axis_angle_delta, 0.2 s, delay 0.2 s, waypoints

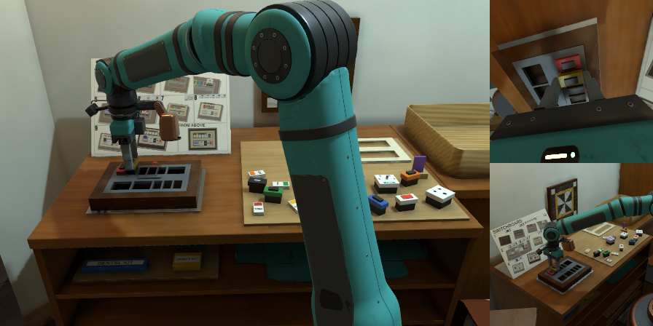R 511 551 852, 0 0 -100, 99 15 0, 44. Camera -379 145 1318, 88 11 -46, 12 -99 -1

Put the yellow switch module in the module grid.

position: 0.0 0.0 -2.1; gripper: 3.4
